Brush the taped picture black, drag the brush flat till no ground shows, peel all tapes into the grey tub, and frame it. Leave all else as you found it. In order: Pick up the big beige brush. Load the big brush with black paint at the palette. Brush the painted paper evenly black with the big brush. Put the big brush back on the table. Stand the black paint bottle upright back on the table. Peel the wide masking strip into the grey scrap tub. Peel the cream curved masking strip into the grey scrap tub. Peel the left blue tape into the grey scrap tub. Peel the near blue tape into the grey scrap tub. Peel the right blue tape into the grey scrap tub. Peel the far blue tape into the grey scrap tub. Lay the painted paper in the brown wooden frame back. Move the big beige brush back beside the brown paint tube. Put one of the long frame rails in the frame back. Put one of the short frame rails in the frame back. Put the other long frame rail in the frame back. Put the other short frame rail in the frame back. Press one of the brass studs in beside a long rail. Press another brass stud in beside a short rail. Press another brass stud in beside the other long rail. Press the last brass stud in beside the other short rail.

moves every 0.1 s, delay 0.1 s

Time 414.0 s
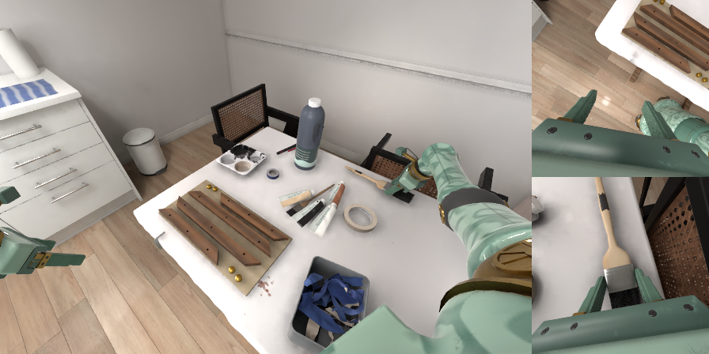C544 R619646392485593532568486572065e594575312 L392603308515591540593500464080e375566215 E471544

hold
hold
R500500500
hold
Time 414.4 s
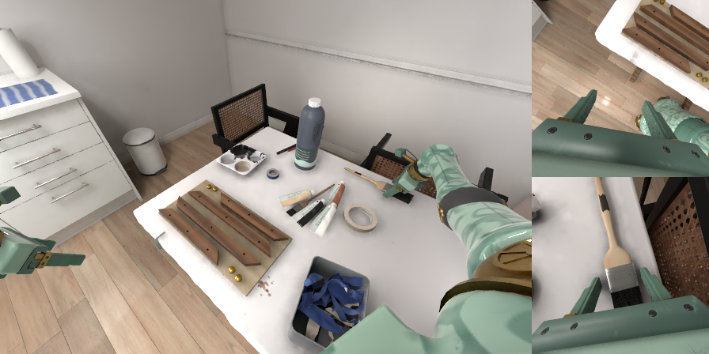C544 R618647392486594532568486572068e594575313 L392603308515591540593500464080e375566215 E471544

hold
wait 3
R500499499
hold
hold
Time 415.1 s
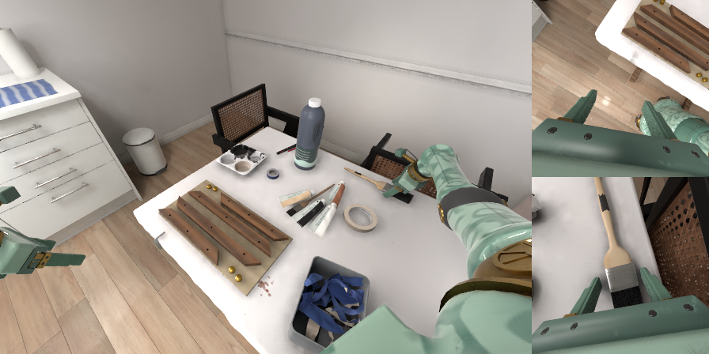C544 R619646392486594532568486572068e594575313 L392603308515591540593500464080e375566215 E471544

hold
R501489498
R502478497
R502475496
R497475496500498499494
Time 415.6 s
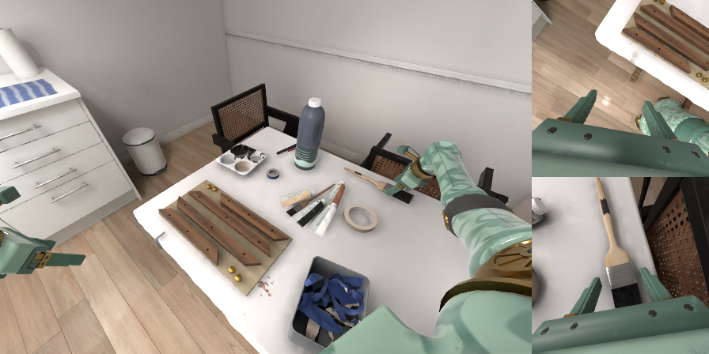C544 R619642391486594532568486571068e596577309 L392603308515591540593500464080e375566215 E471544

R478477491501487498500
R459478486502476497495
R449481483502471496500
R447484482502470496494
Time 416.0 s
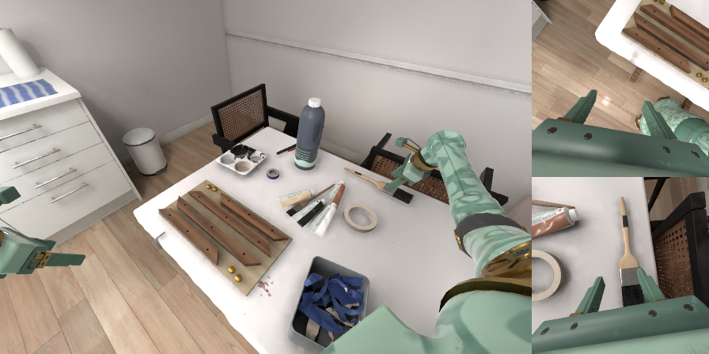C544 R610631388483594531554482583057e599582301 L392603308515591539593500464080e375566215 E471544

R448487483502471496500
R448489483502471496495e497508494
R447491483502470496500e495507498
R447493483502470496500e495504501
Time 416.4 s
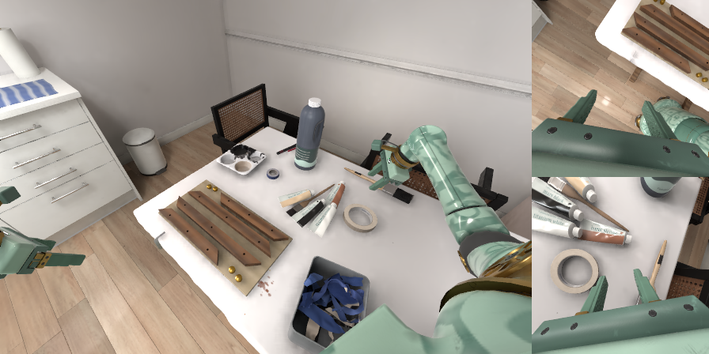C544 R587625380478594525512477597046e599587295 L392603308515591539593500464080e375566216 E471544

R448495483502470496500e493503503
R448496483502470496500e491503506
R447498483502470496500e489504508
R448499483502471496500e486504510
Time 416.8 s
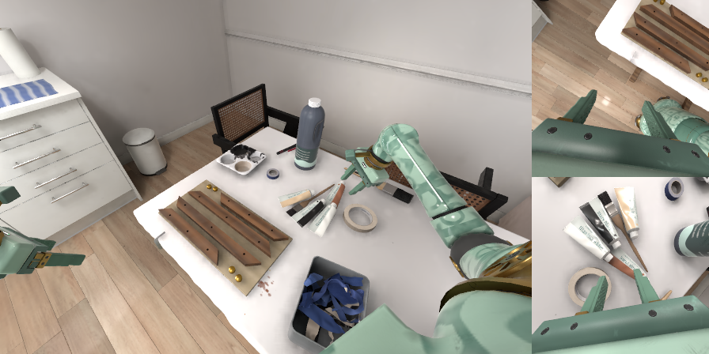C544 R561623372475596516461475589046e595589297 L392603308515591540593500464080e375566216 E471544

R448500483502471496500e483504511
R449501483502471496500e480505512
R450503483503471496500e477506513
R450503484503471496500e474506513
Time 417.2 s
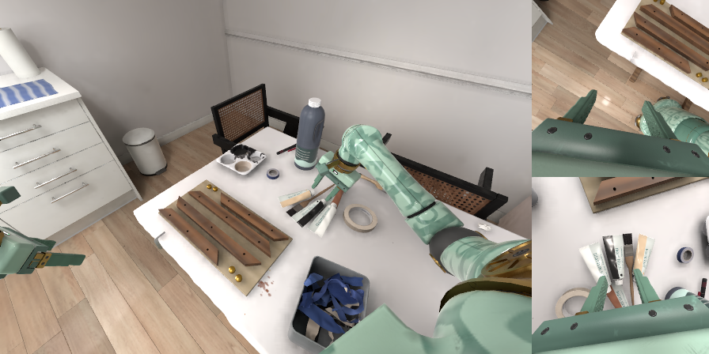C544 R541623366476597509429476566046e589590301 L392603308515591540593500464080e375566216 E471544

R450503484502471496500e470505513
R450504483502472496500e467505512
R451505483503472496500e465505511
R451504483503471496500e462504510
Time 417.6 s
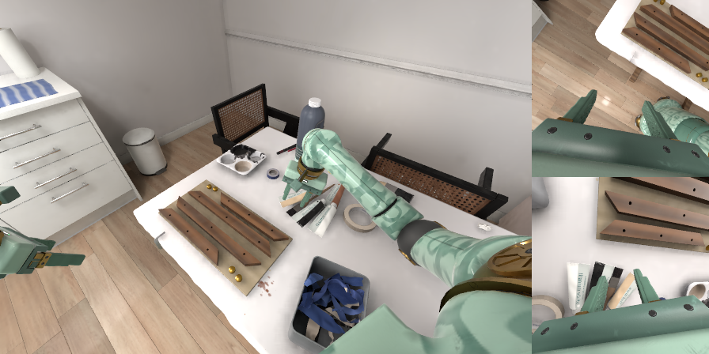C544 R518625358481598502406481528046e576593307 L392603308515591540593500464080e375566215 E471544

R451504483503471495500e460502509
R451504484503472495500e458501507
R452504484502472496500e457500505
R452503483502472496500e457498502
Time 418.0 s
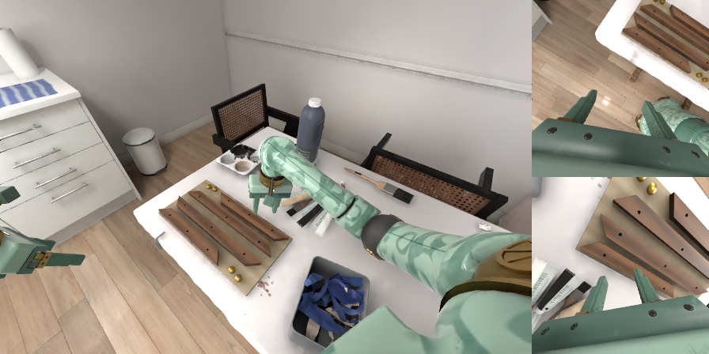C544 R496627351488599499402489483046e558594311 L392603308515591539593500464080e375566215 E471544

R452502483503471496500e455495501
R452502484503471496500e455493499
R452501484502472496500
R456500485502474497500
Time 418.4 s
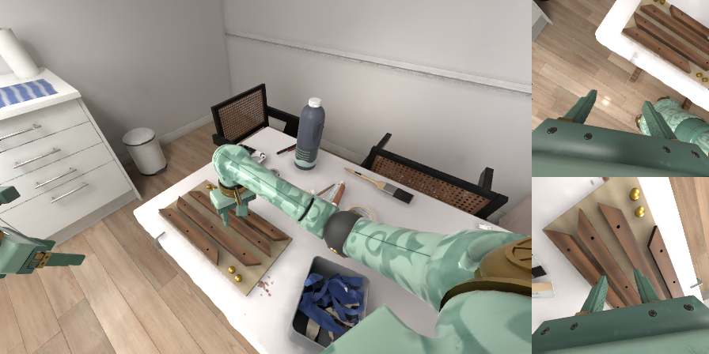C544 R475629344496600499419496441046e538592312 L392603308515591540593500464080e375566216 E471544

R473499491502484498500
R492499497501495500500
hold
hold
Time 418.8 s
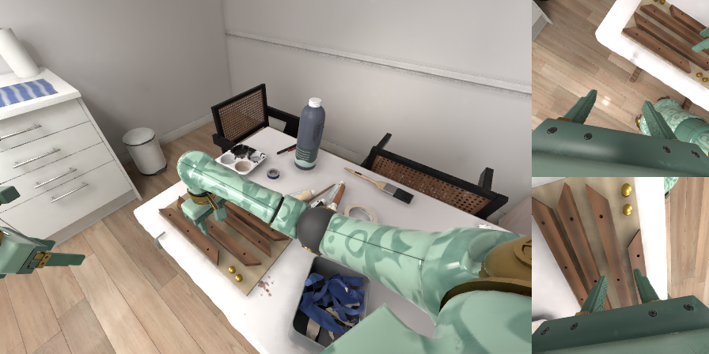C544 R462629340501600500437501423046e526588311 L393603308515591540593500464080e376566216 E471544

hold
hold
R492514512500501500496
R485528523
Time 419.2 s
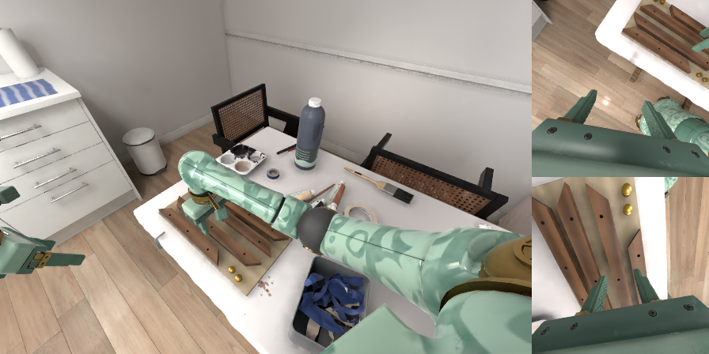C544 R462630341500600500436500423046e525587311 L392602308515591540593500464080e375566216 E471544

R487529520
R492525512
R497522505
R499519502
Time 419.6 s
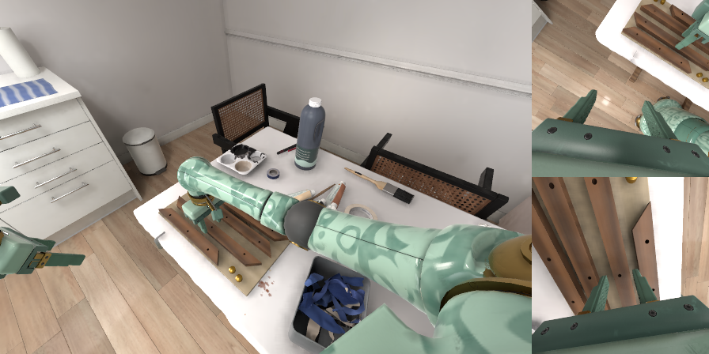C544 R457641348501600500436500423042e519583311 L392603308515591539593500464080e376566215 E471544

R500511500500501501500
hold
R501500500
R501500500500500500460
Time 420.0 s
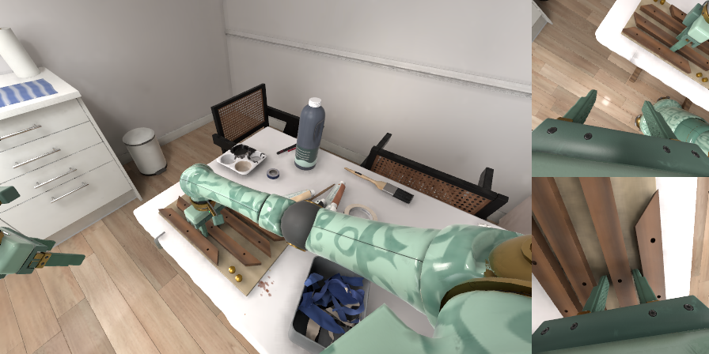C544 R457646348500600500435500424042e518583311 L392603308515591540593500464080e375566215 E471544

R500500500500500500460
R500499500500500500469
hold
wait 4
R500483499
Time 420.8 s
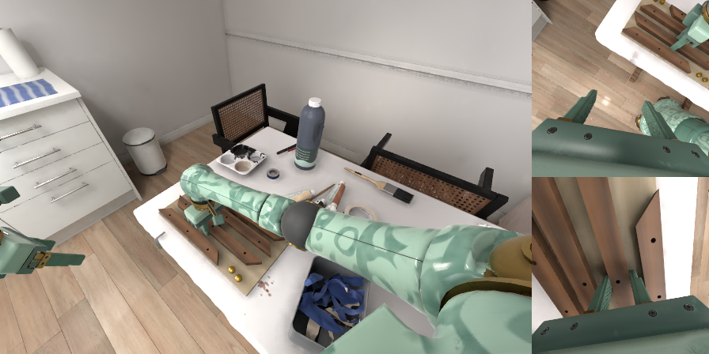C544 R457646349500600499435499424032e518583311 L392603308515591540593500464080e375566215 E471544

R501465499
R501459500
R500462500
R500476500
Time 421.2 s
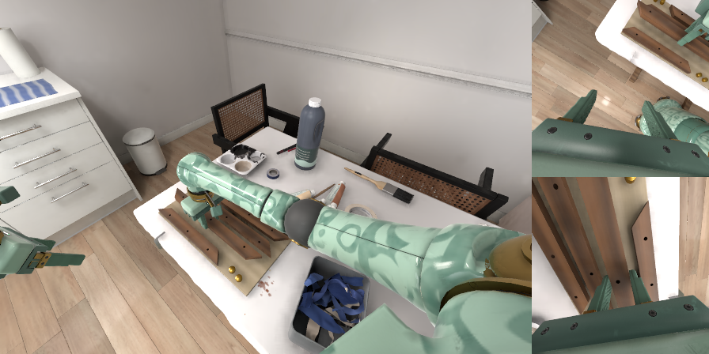C544 R457635349500600500435500424032e520583312 L392602308515591540593500464080e375566215 E471544

hold
hold
hold
R500498499 B501503497
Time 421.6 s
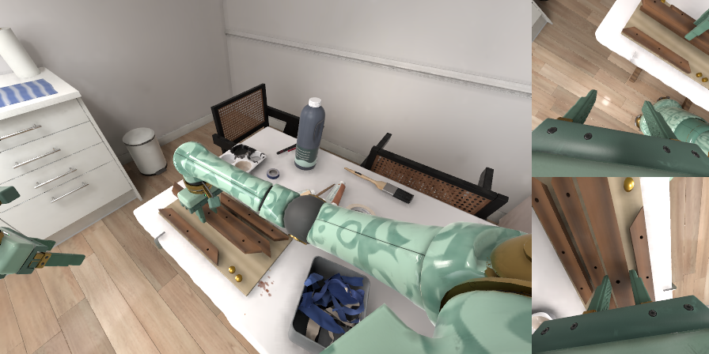C544 R457629349500600499435500424032e519581313 L392603308515591539593500464080e375566215 E471544

B505512489
B511525477
B516536467
B520544460
